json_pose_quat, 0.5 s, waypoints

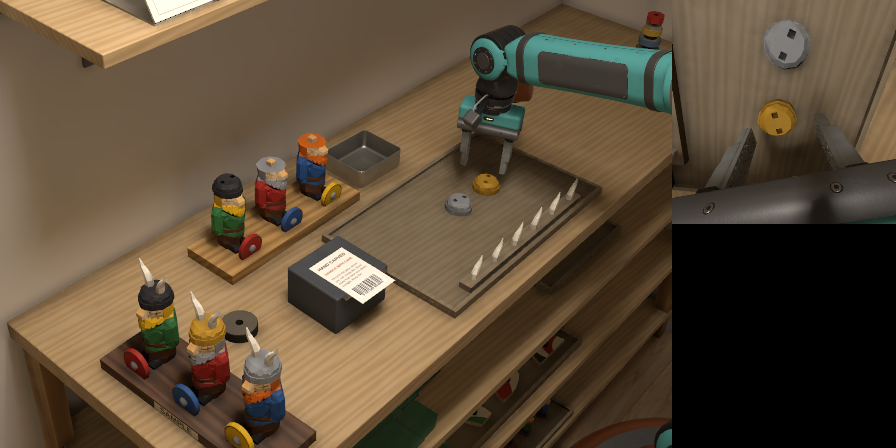R 626 -32 68, 0 1 -100, 90 44 0, 63. Base. Camera -240 1190 1043, 57 -55 -61, -68 -73 3
{"arm": {"position": [0.626, -0.032, 0.068], "rotation": [0.003, -0.528, -0.849, -0.003], "gripper": 0.063}, "base": [0.000, 0.000, 0.000]}

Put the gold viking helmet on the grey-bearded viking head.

{"arm": {"position": [0.619, -0.040, 0.023], "rotation": [-0.001, -0.525, -0.851, 0.000]}}
